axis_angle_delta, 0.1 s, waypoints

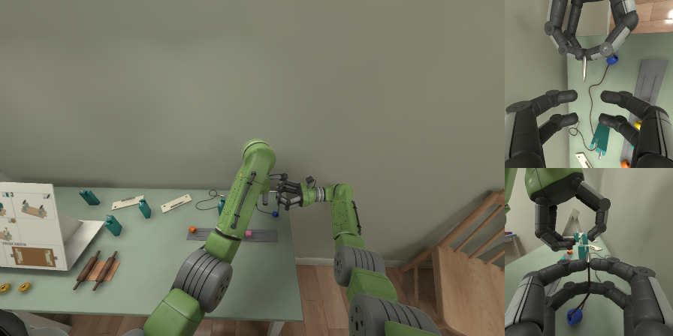R 610 -73 101, -1 100 -4, 100 1 0, 1, tips 18 -8 131, 18 9 131, -18 5 130, -18 -5 130. L 598 -12 129, 35 -4 -94, -94 -2 -35, 29, tips 18 22 131, 18 -23 131, -18 -23 131, -18 22 131. Base. Camera 119 1 664, 76 2 -66, 3 -100 0

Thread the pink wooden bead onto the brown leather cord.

right position: -0.1 2.2 0.0; gripper: 0.0; thumb: 0.0 0.7 -0.5; index: 0.0 -1.3 -0.8; middle: 0.0 -1.1 -0.7; ring: 0.0 1.1 -0.7
left position: -5.0 0.8 -2.0; rotation: -0.88 0.40 -0.26 23.9; gripper: 2.9; thumb: 0.0 0.0 0.0; index: 0.0 0.0 0.0; middle: 0.0 0.0 0.0; ring: 0.0 0.0 0.0
base: 0.0 -0.1 0.0
